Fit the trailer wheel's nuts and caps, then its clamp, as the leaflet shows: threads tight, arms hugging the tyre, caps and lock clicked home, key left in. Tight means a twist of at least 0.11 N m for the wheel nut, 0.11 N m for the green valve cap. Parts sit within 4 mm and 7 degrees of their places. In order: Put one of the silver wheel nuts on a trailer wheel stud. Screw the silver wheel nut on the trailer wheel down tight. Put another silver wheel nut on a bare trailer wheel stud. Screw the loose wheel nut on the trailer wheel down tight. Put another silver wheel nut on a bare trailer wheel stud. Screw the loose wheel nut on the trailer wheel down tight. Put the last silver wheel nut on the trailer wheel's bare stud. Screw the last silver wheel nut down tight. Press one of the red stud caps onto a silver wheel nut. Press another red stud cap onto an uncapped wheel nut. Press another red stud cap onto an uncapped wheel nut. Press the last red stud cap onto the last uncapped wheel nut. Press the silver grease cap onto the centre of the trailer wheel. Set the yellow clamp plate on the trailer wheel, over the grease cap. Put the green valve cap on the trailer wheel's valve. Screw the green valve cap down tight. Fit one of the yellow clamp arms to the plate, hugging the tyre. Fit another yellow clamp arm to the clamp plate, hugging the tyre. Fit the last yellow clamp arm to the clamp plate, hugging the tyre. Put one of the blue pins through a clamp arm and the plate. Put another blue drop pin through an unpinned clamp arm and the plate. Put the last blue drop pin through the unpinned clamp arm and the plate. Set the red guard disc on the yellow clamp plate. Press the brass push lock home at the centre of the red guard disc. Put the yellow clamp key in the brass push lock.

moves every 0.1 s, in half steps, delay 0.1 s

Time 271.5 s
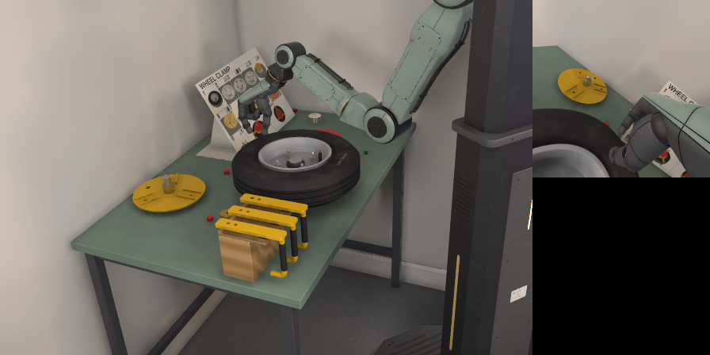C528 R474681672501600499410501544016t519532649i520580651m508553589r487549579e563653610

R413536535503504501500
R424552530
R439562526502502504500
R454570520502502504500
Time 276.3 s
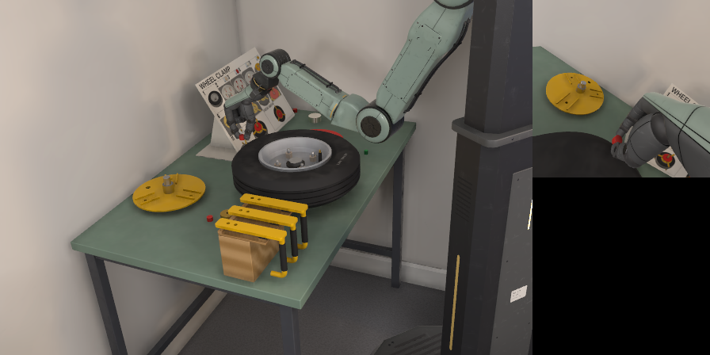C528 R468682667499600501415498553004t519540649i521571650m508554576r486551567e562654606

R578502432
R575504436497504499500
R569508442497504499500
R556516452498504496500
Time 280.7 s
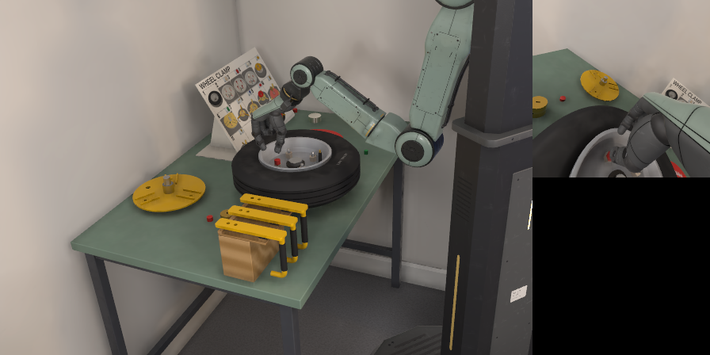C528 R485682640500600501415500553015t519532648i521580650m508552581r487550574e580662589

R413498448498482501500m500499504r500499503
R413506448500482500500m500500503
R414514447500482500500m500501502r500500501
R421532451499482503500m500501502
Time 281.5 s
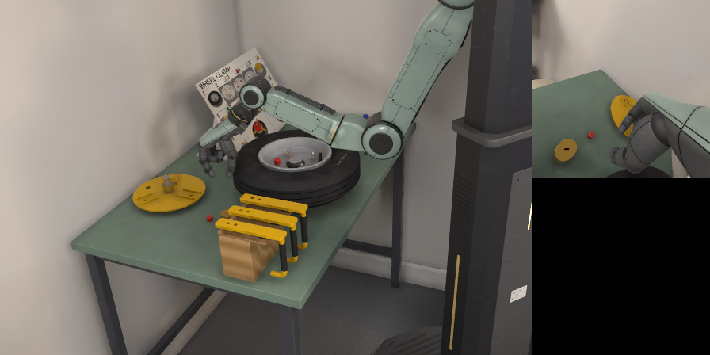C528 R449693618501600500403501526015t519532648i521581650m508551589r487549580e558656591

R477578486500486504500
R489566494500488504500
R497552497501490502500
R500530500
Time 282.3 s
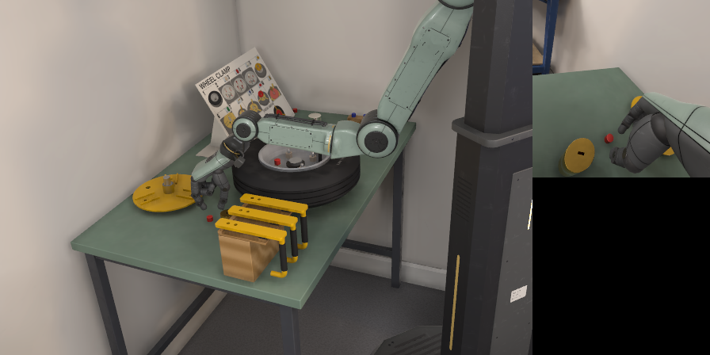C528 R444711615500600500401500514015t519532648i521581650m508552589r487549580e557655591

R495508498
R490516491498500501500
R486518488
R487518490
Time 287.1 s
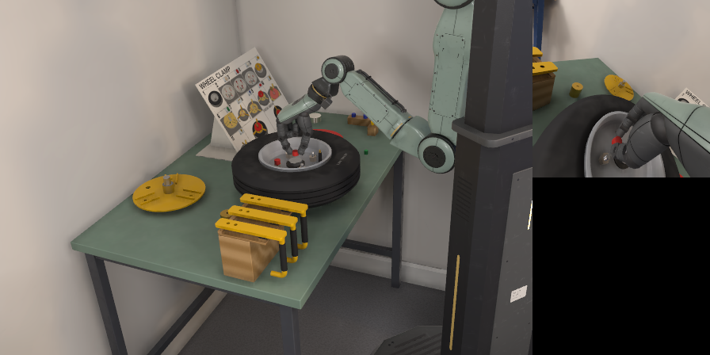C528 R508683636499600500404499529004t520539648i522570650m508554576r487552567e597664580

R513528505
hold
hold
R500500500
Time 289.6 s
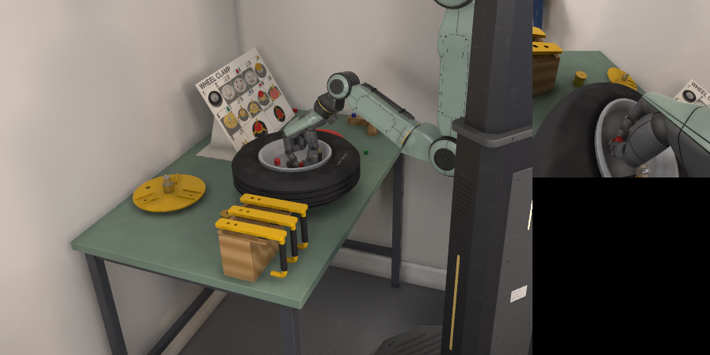C528 R508694635500600501405499530003t523540648i521569650m508555575r487552567e600664577

Rt500524491i504477490
hold
hold
R502510504
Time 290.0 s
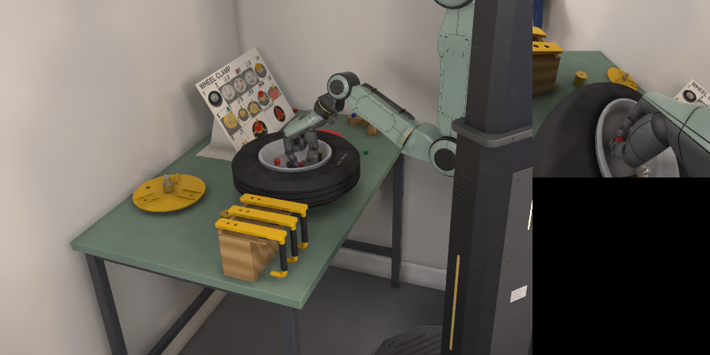C528 R508694635500600501405499530002t523540648i522569650m508555575r487552567e600664577

R502512504
R502514504
hold
R502512506t498523492
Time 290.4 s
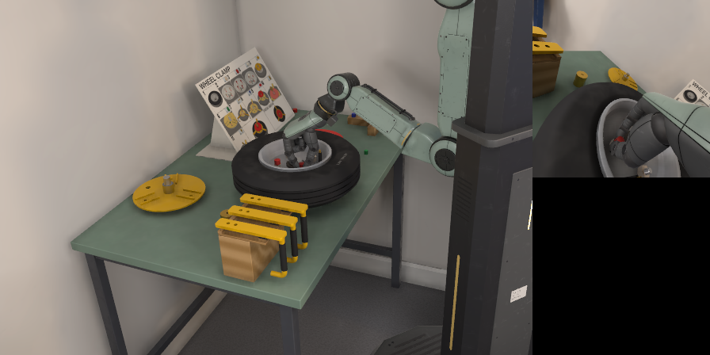C528 R508694635499600500405499530001t523541648i522568649m508555575r487552567e600664577

hold
hold
R502508506t498519494i503483494
R502504506t499507498i501494498
R503500507t500499500i500501500
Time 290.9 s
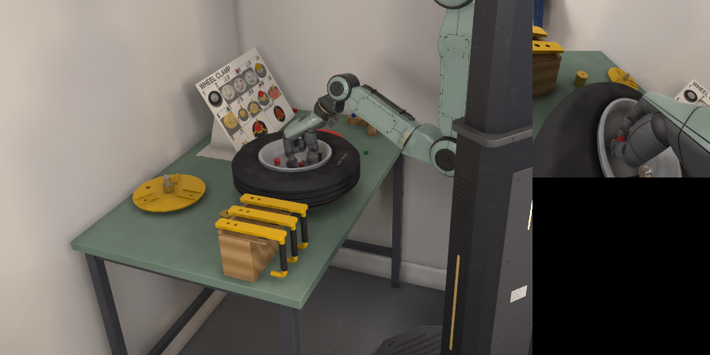C528 R508695635500600500405499530001t523541648i522568649m508555575r487552567e600664577

R502498506
R502492506
R502484504t499500500i500500499
R502474504t499498500i499501500
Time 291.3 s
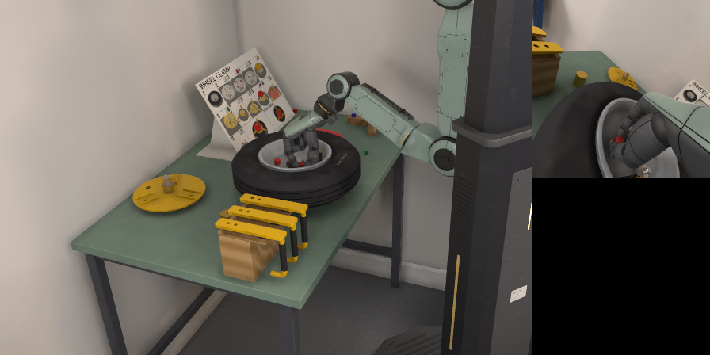C528 R509693635500600500405500530006t524538649i522571650m508555575r487552567e600664577

R502464504t499500499i500499499
R506452508t499496500i499504500m500500501r500499501
R515442520502502499500t498495500i499508500m500499506r500498506
R532444540506504498500t498495501i499508501m500498508r500497509
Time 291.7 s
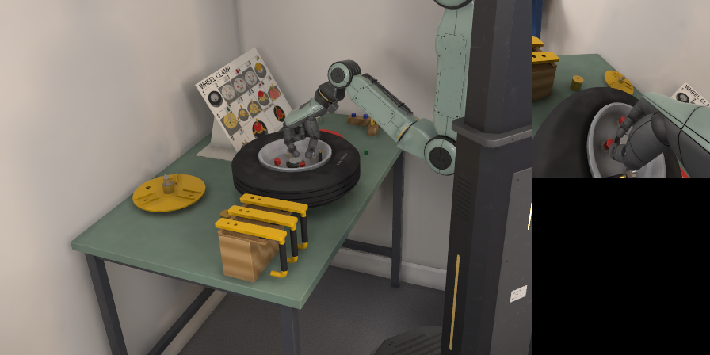C528 R510683638500600501405499531011t522534648i521575649m508554578r487551569e597664580

R550454561505504496500t497497501i499505501m500497507r500497508
R561472576505502496500t498499500m500499505r500499506
R566490583506502498500i500501500m500499504r500500504
R566500583506504498500
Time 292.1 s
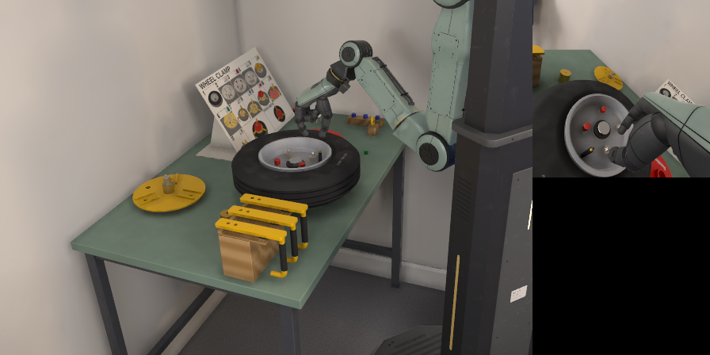C528 R521676651501600505405499532015t520532649i520580650m509552585r487548578e594664584

R566502583507504495500m499500503
R566500583507504495500
R566500583507504495500m500501502
R567502585507504495500
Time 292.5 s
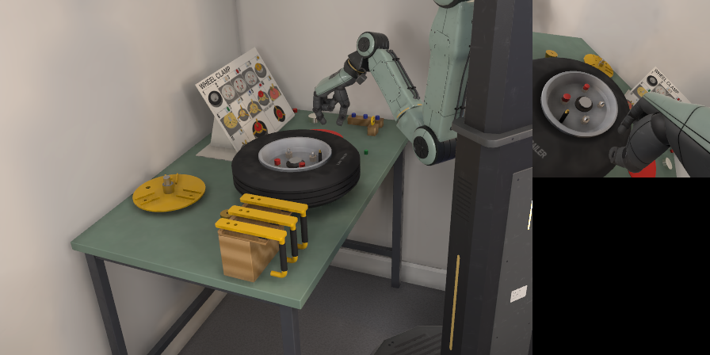C528 R537676672503600509406500535015t520532649i521581650m508551589r487548579e592663592

R566502583507504497500m500501501
R566500583507504497500
R566498583507504497500
R566500583507504495500
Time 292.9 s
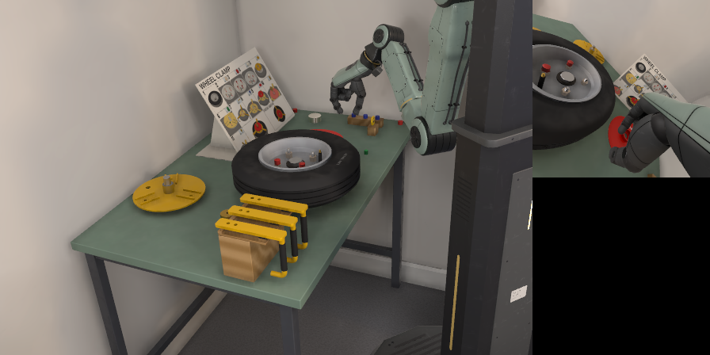C528 R552676690505599514407499538015t520532648i521581650m508552589r487548579e593662603

R566500583507504495500
R566500583507504497500
R565500581507504497500
R565500581507504497500
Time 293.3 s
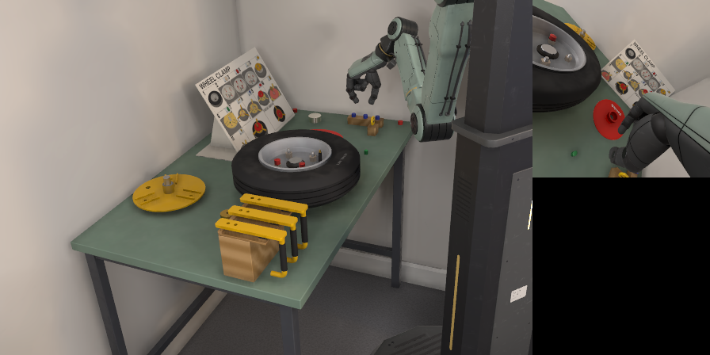C528 R567676709508598518408500540015t520532648i521581650m508552589r487548579e596658615

R565500581507502497500
R565502581507502495500
R566504583507504495500
R565512581507504497500
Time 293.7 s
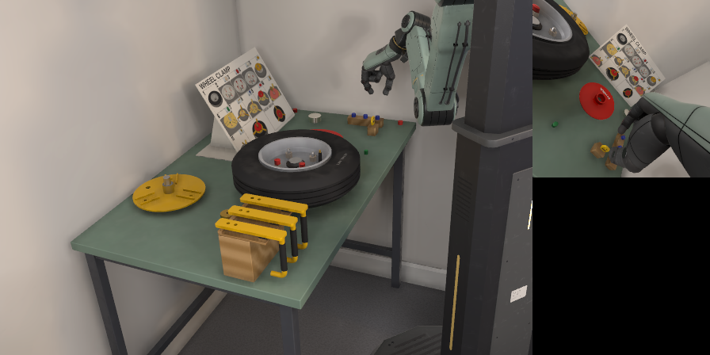C528 R580677725510597521409500542015t520532648i521581650m508552589r487548579e599654624

R562522580507504497500
R560536574507504497500
R557548572507504497500
R549562564507504497500
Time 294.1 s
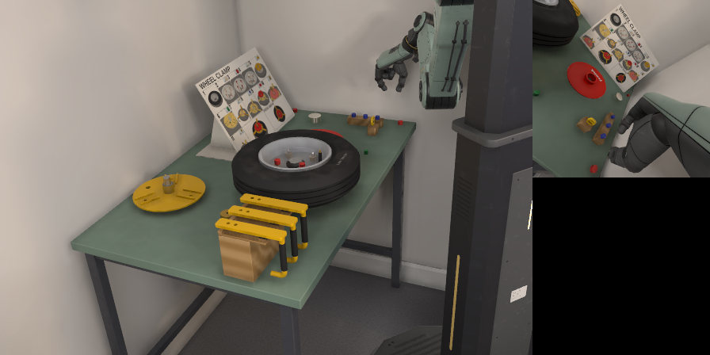C528 R595684744512596525410500544015t520532648i521581650m508552589r487548579e606645638

R543572555509504496500
R532580540509504496500
R520582526
R507572512506502498500
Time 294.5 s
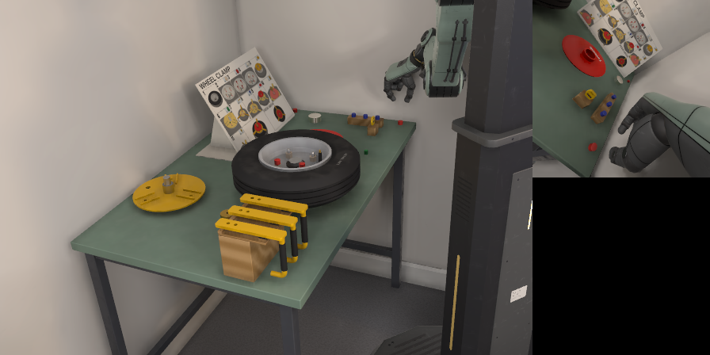C528 R603701754515595528411500546015t520532648i521581650m508552589r487548579e609640644

R502558504
R497542499
R497526499
R497512499502500499500
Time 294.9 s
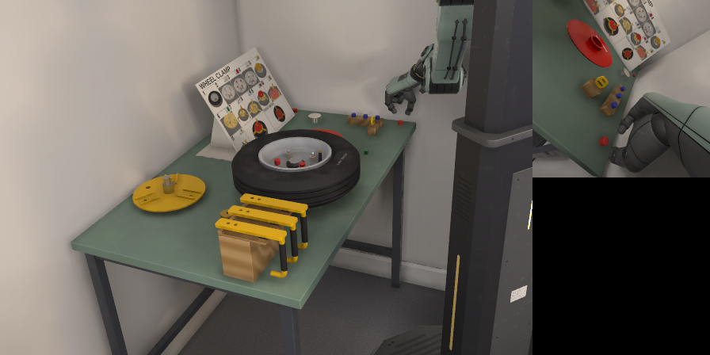C528 R604710755516594530412500547015t520532648i521581650m508552589r487548579e609640644

hold
hold
R497508499
R497516497
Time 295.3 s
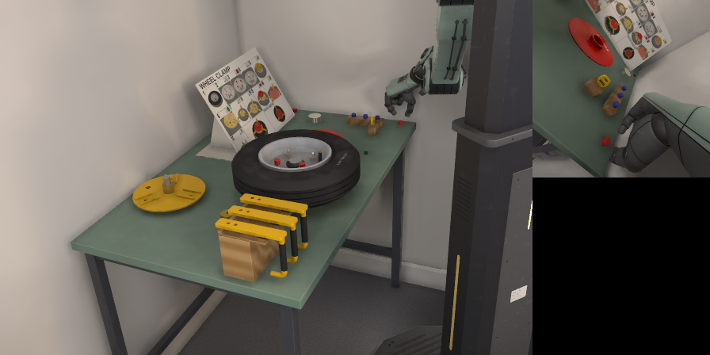C528 R603711755516594530412500547015t520532648i521581650m508552589r487548579e609640644

R498518496
R498518496
R499520498
R500518500t500501500i500499500
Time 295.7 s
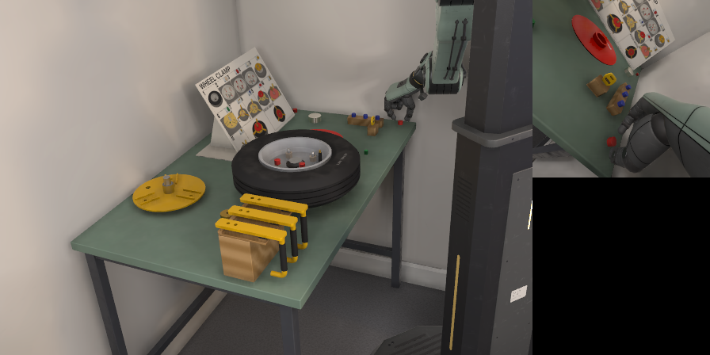C528 R603716754516594530412500547015t520532648i521581650m508552589r487548579e609640644

R500516500t500504500i500495500
R500512500
R500506500t499504500i500495500
Rt500504500i501495500
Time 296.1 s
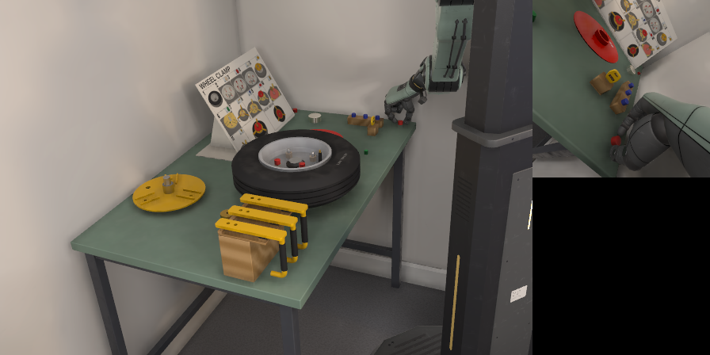C528 R603718754516594530412500547010t520535648i521577650m508552589r487548579e609639646

Ri501494500
Rt500504500i501494500
Rt500504500i501494500
Rt500502499i500496498
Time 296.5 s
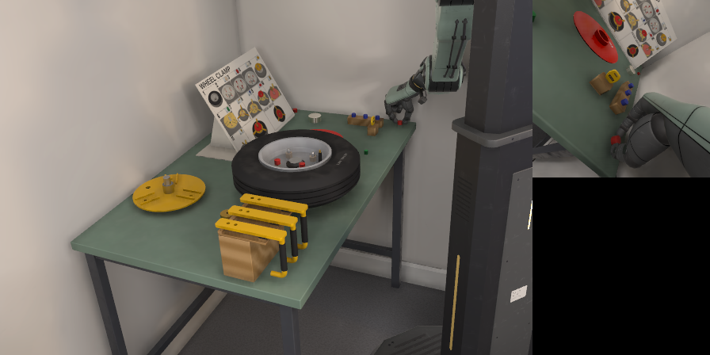C528 R603718754516594531412499547005t519539649i521573651m508552590r487548579e609639646

Rt501506498i501492497m500500497r500500498
Rt501510497i502489496m500500496r500500496
R499504498499500498500m500500496
Rt501510497m500500496r500500496
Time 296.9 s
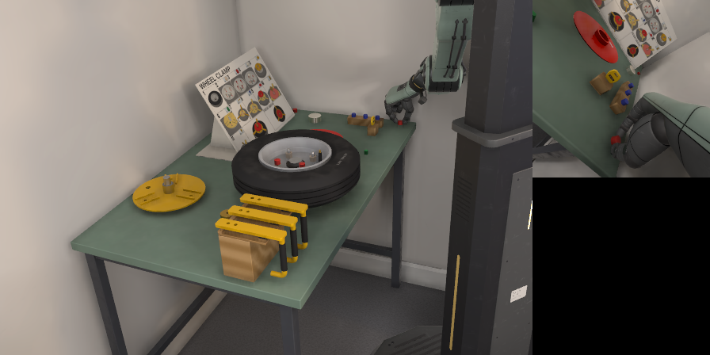C528 R603718754516594531412500547003t519539648i521571650m508553586r487548576e609639646

R501502497t502511497i502489497m500500496r500500497
Rm500500496r500500497
R499502498m500500496r500501497
hold
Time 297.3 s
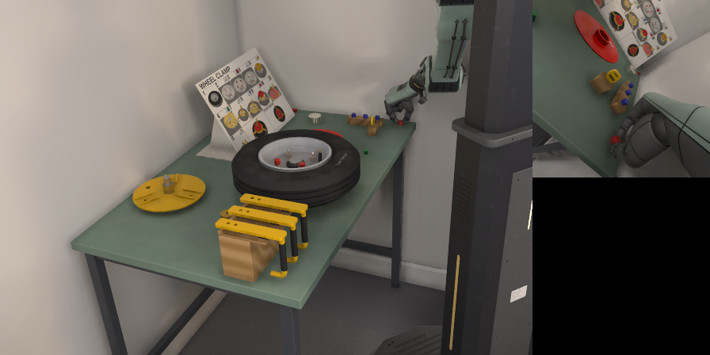C528 R603718754516594531412500547003t520539648i522571650m508553581r487549572e609639645

Rt501511497m500500497r500501497
Rm500500497r500501497
hold
Rm500501498r500502498
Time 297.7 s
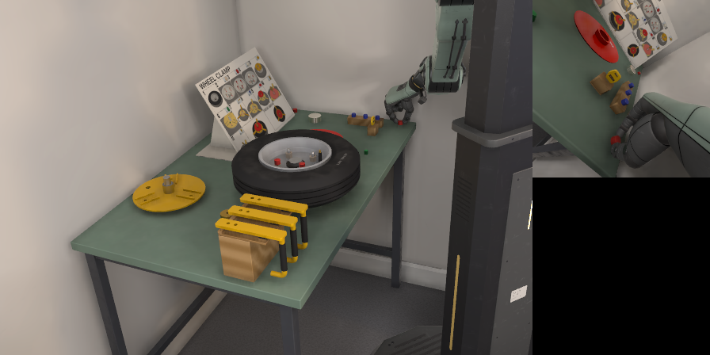C528 R603718754516594531412500547003t519539648i522571650m508553577r487550568e609639645

R499496498
R499490498
R500478500t502507498i501493498
R500468500t502504499i500496499m500500501r500500501
R497452497500502500500m500500502r500499502
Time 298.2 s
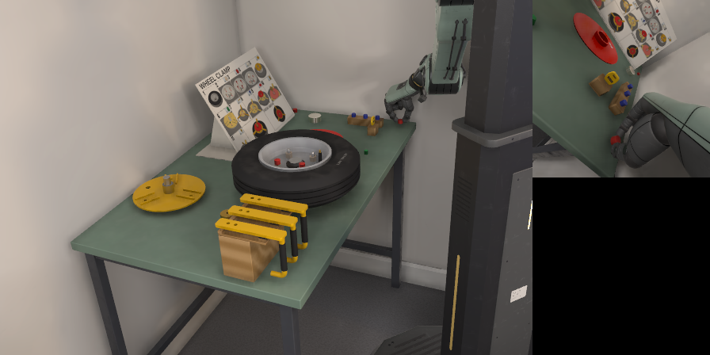C528 R603715754516594530412500547004t520539648i522571650m508554576r487552567e608641644

R492440492t501505499r500499503
R483432481i500494498m500499502
R477426473500502500500t500507498i501493498m500500501
R468428461t500508498i501492498m500500499r500500499
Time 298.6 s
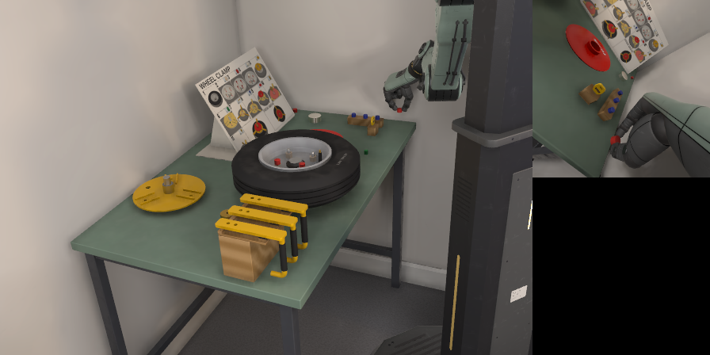C528 R601703752516594531412500548005t520539649i521571650m508553578r487551570e607644639

R457434451498502501500t501510497i501492497r500501498
R448444440498502501500t502511497i502490497m500500498
R442452431498504501500t502512497i502489497
R437462425r500500499
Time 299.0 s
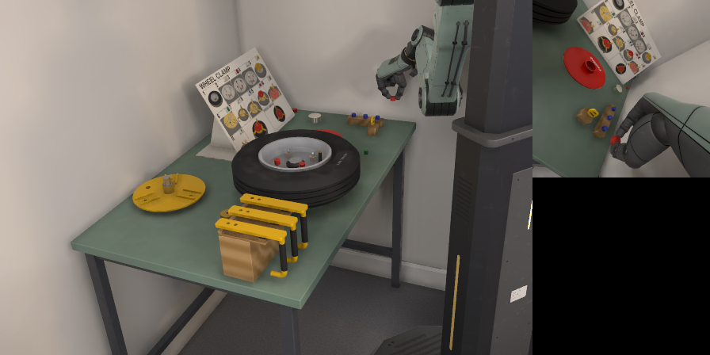C528 R591687739517594531413500550004t520539648i522571650m508554577r487552568e601653626

R435474423t501511497m500501499
R434486422498502501500i501489496
R431494421
R431498419497502499500
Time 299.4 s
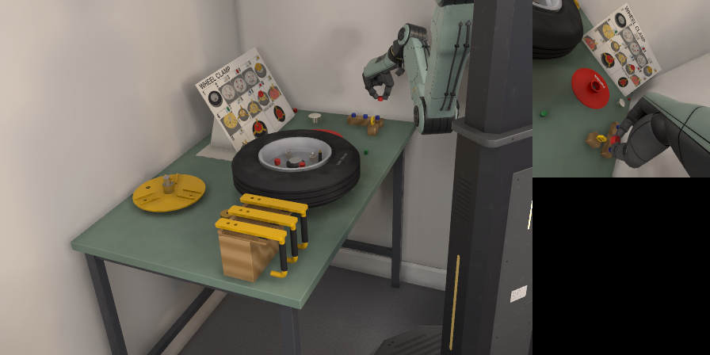C528 R576682722517594530414499552004t520540648i521571650m508554576r487552568e596659612

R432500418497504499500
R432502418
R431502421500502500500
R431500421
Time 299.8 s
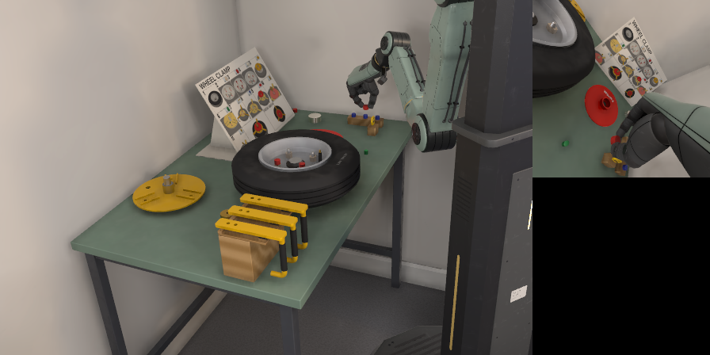C528 R561682704519594529415500553004t520540648i521571650m508554576r487552567e594663597

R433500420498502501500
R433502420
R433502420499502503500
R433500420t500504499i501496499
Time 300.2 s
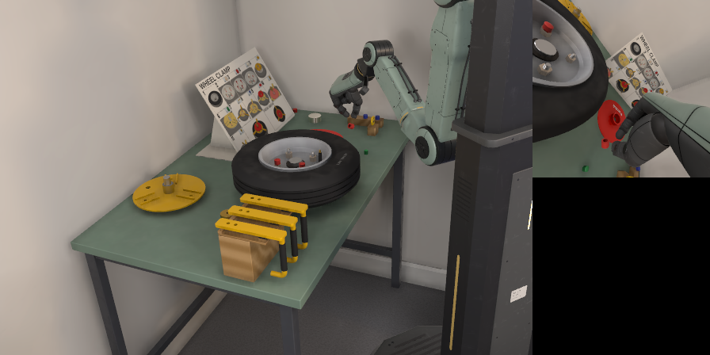C528 R548682688519594529416501555000t521547647i523563648m508554575r487552567e594664588

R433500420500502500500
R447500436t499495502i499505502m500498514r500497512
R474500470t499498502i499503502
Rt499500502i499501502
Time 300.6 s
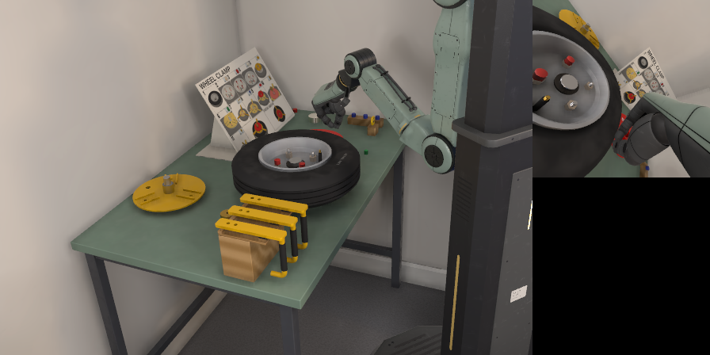C528 R535682672520594529417500556000t520546647i523564648m508553579r487550571e597664580

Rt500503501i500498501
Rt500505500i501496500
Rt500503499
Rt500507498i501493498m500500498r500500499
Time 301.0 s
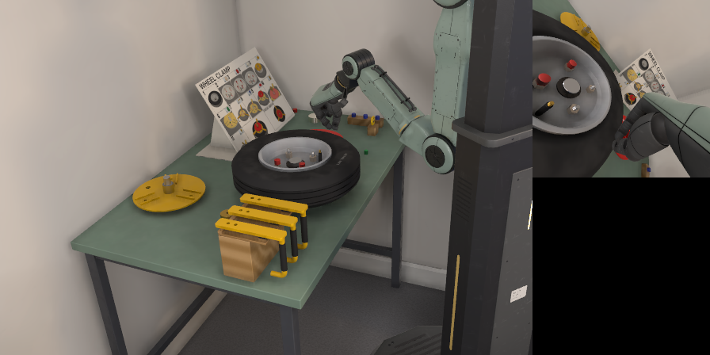C528 R534682671520594529417500556000t520547649i522565651m508552589r487549579e597664580

Rt501510497i502490497m500499496r500500496
R510498502497504503500t501507498i501493498r500500497
R529496507489514509500t500498499i499502499m499500500r500500499
R544494512483520512500t500487500i497517501m500501503r500500503
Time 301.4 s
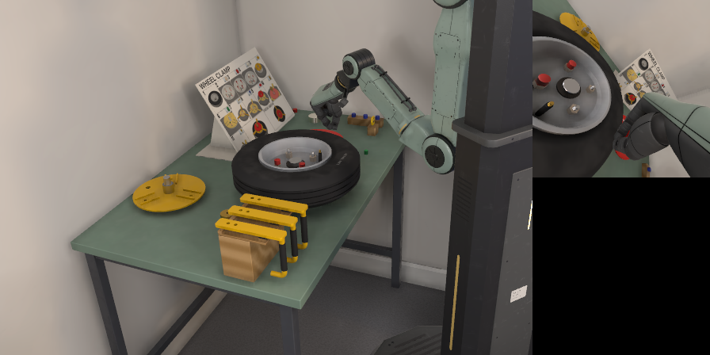C528 R535682671518595526419500558000t520549649i523563651m508552586r487549576e597664580

R548492515482522514500t500483500i498519500m500501504
R548492516481522517500t500487501i499513500
R549494514481522517500r500500501
R551494513483524516500t500498500i499501500
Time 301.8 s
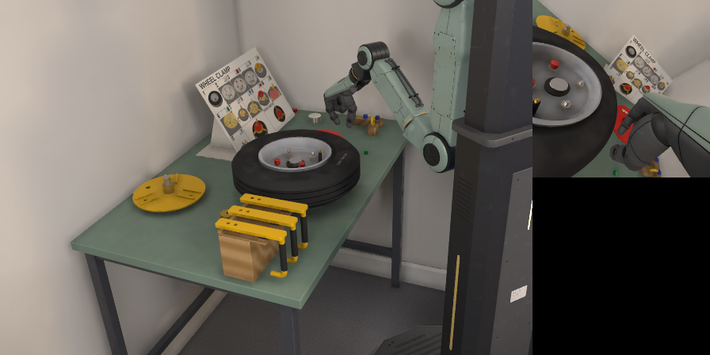C528 R544680673511599512428500569014t520533649i521580650m508553590r487549579e596664581

R551494513486524517500
R549494514486522517500
R549494512486522519500
R549496512486522519500
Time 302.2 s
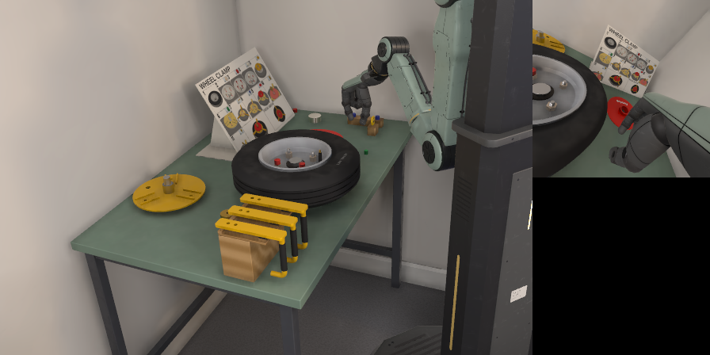C528 R555679676498600499441500581016t520532649i520581650m508553590r487549580e597664583

R548496510488520518500
R536496508492516512500
R517498504496508506500
R503500501
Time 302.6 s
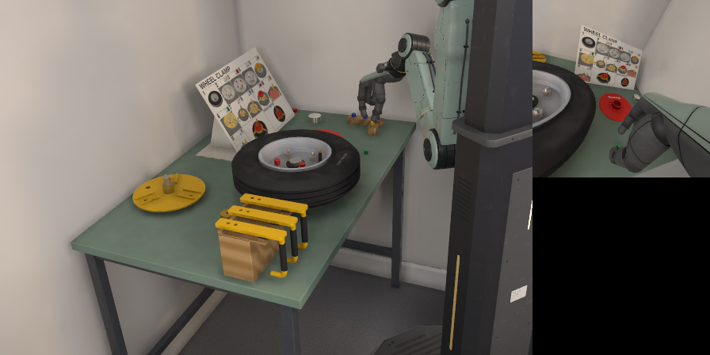C528 R565678678483598491454500589016t520532649i520581650m508553590r487549580e597664583

hold
hold
B499500503
B498500511
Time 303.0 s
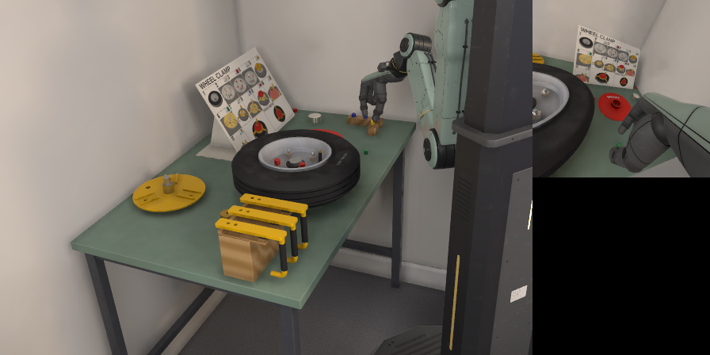C528 R564678678483598491454500589016t520532649i520581650m508553590r487549580e597664583

B495500524
B492500537
B490500547
R499500498 B489499553
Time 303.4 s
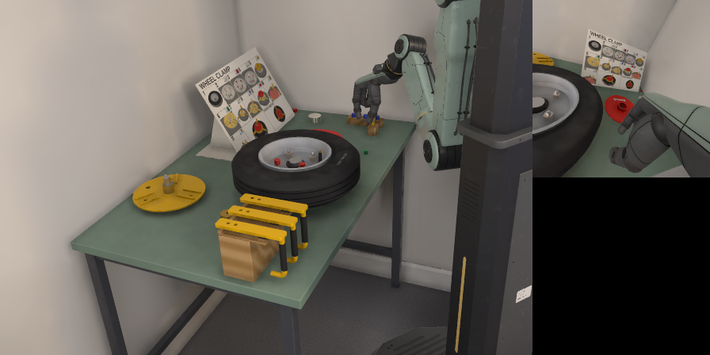C528 R556678672484598490447500585016t520532649i520581650m508553590r487549580e596664579

R499500498 B488499556
B487499556
B488499552
B490500545
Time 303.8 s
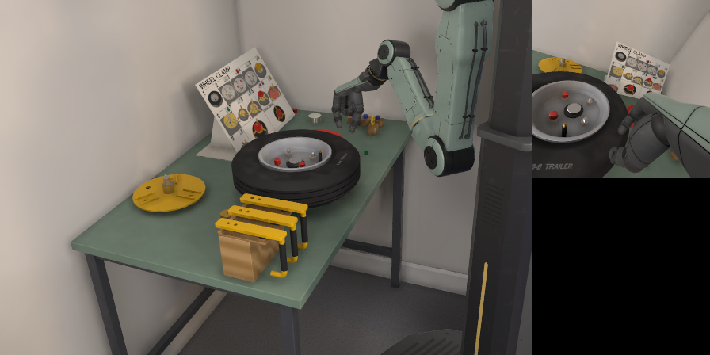C528 R542678659485598488435500576016t520532649i520581650m508553590r487549580e596664574

B493500535
B495500524
B498500511
R501500502 B505500503
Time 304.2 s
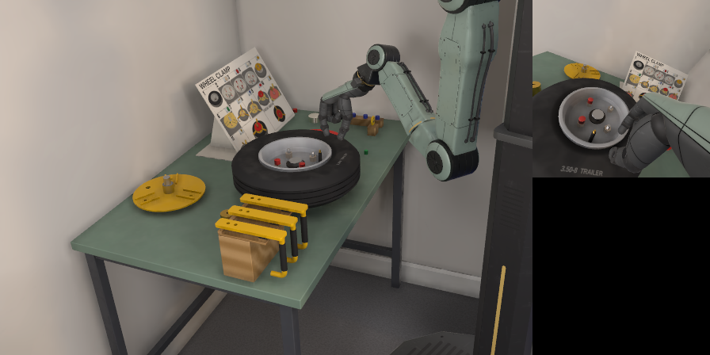C528 R533678648487598486427500568016t520532649i520581650m508553590r487549580e596664570

B516500502
B528500505
B539500507
B547500509
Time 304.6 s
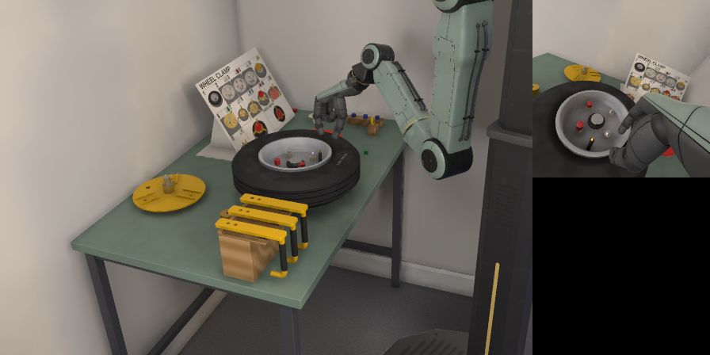C528 R528677651487598486426499567016t520532649i520581650m508553590r487549580e592664574

B552500511
B555501512
B555501512
B551501509
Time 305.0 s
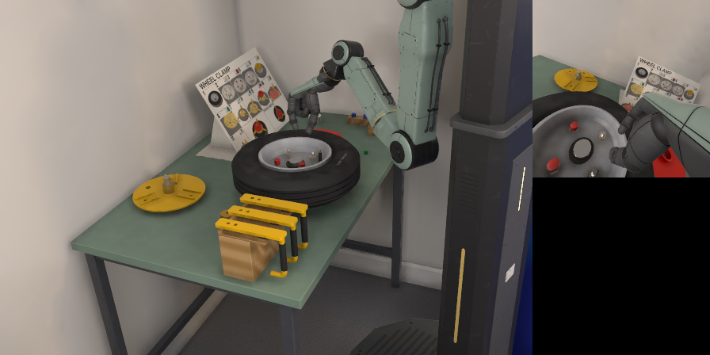C528 R509678665487598486424500565016t520532649i520581650m508553590r487549580e575664589

B545500508
B537500506
B526500505
B514500503
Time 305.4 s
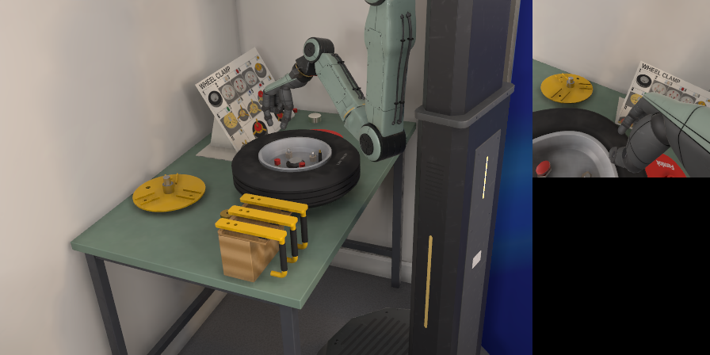C528 R490678677488598485422500563016t520532649i520581650m508553590r487549580e558664604

hold
hold
hold
hold
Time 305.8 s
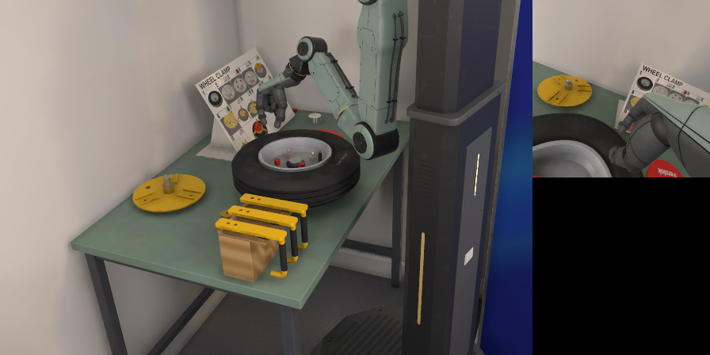C528 R489678678488598485422500563016t520532649i520581650m508553590r487549580e557664605

hold
hold
hold
R514500522495506504500
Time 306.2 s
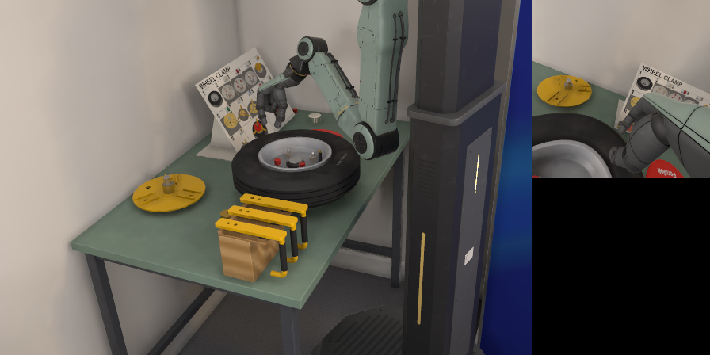C528 R488678678488598485422500563016t520532649i520581650m508553590r487549580e557664605

R527500549489514509500
R535500568485520515500
R540504574483522516500
R543510575484522518500
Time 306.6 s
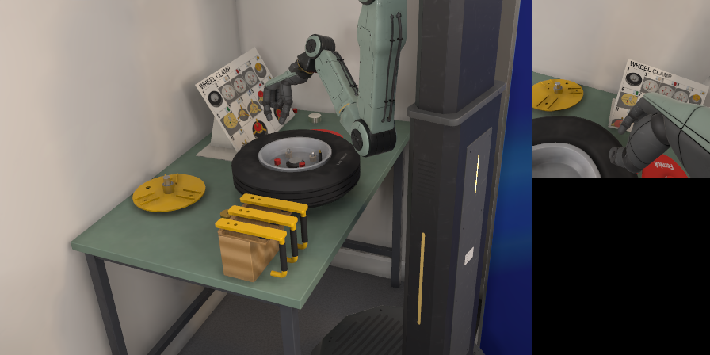C528 R493678687480596479428500570016t520532649i520581650m508553590r487549580e556664609

R543520571486522517500
R537538562486524517500
R532556554488524518500
R526572541489524520500
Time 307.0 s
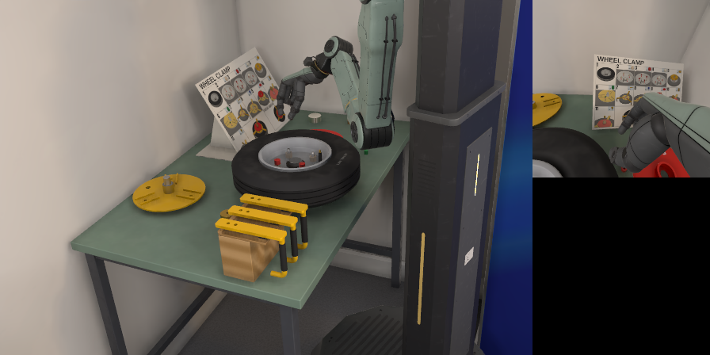C528 R501682702463589472441500581016t520532649i520581650m508553590r487549580e556663616

R521578528489524520500
R514580518491524519500
R510576509494522516500
R505564502496514510500
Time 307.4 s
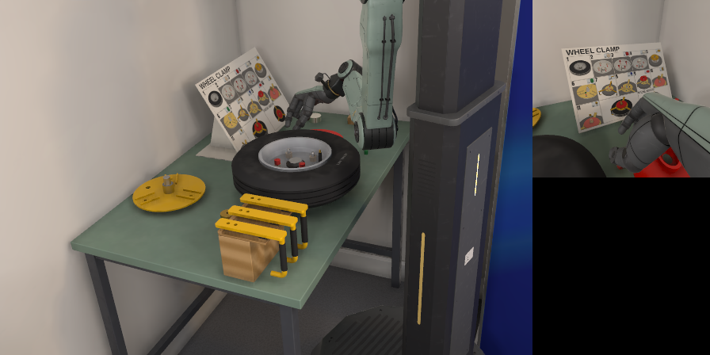C528 R505698709445579472456500590016t520532649i520581650m508553590r487549580e558663614

R502550499499508507500
R500538500
R499526498500502500500
R499512498
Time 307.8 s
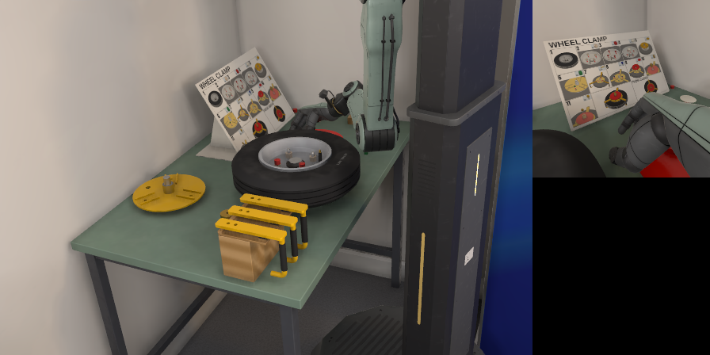C528 R506710710438574475462500593016t520532649i520581650m508553590r487549580e559664612

R500504500
hold
hold
R499510498
